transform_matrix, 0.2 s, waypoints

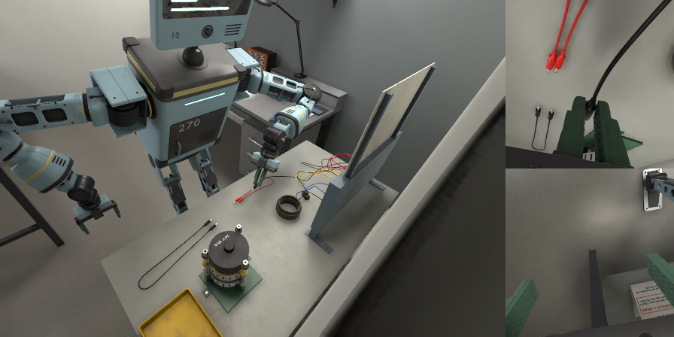R 30 -447 717, -1 2 -100, 0 100 2, 110. L 364 99 864, 12 -46 -88, 97 25 0, 11. Base. Camera 815 -448 1563, -50 56 -66, 69 72 9
right matrix: -1.000 -0.002 -0.007 0.030 -0.002 1.000 0.020 -0.447 0.006 0.020 -1.000 0.717; gripper: 0.110
left matrix: -0.217 0.968 0.123 0.364 0.850 0.250 -0.464 0.099 -0.480 0.004 -0.877 0.864; gripper: 0.011
base: 0.000 0.000 0.000

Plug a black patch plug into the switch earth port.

right matrix: -1.000 -0.002 -0.007 0.030 -0.003 1.000 0.020 -0.448 0.007 0.020 -1.000 0.717
left matrix: -0.425 0.887 0.181 0.362 0.811 0.461 -0.359 0.104 -0.402 -0.006 -0.915 0.899; gripper: 0.000
